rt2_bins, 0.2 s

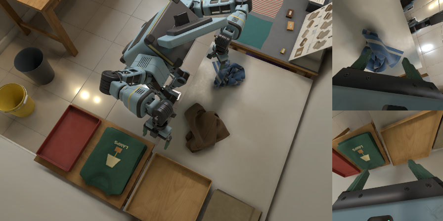R 313 -608 353, -4 -38 -93, 99 -10 0, 110. L 384 45 162, 0 0 -100, -75 67 -1, 86. Base. Camera 548 -854 1543, -20 31 -93, 89 46 -4

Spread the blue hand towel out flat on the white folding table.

0 128 128 128 128 128 128 0 123 136 124 128 128 155 65 128 128 128
